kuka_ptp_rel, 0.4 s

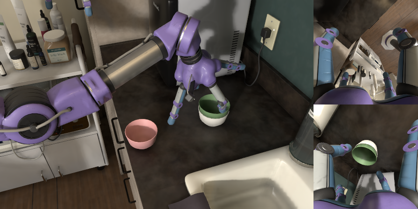R joints 60 17 45 38 -99 -57, 847 -489 124, 38 -11 -92, 27 96 -1, 117, tips 0 -69 179, 144 0 160, 0 68 179, -143 0 161. L joints 95 -23 18 122 148 -151, 725 -44 364, 0 0 -100, -42 -91 0, 195, tips 0 110 179, 110 0 179, 0 -110 179, -110 0 179. Camera 272 -867 680, 51 55 -66, 71 -70 -4

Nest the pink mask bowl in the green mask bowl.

R: PTP_REL {A1 -12.45, A2 1.83, A3 24.44, A4 12.65, A5 -17.51, A6 12.61}
R: GRIP(117.6)
L: PTP_REL {A1 0.03, A2 0.00, A3 -0.06, A4 0.07, A5 -0.07, A6 0.06}
